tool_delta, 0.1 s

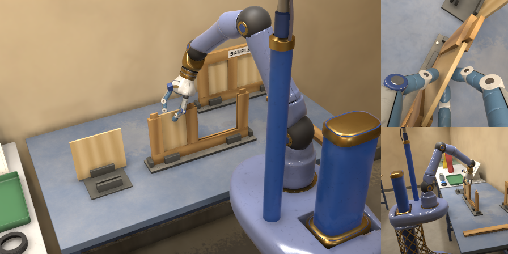R -106 913 1474, -39 89 -23, -43 4 90, 19, tips 0 -18 146, 15 9 146, -15 9 146. Base. Camera 1106, -3 55 84, 100 5 0

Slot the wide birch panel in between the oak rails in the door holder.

R505501494500500500503t500498500i502501500m497502500
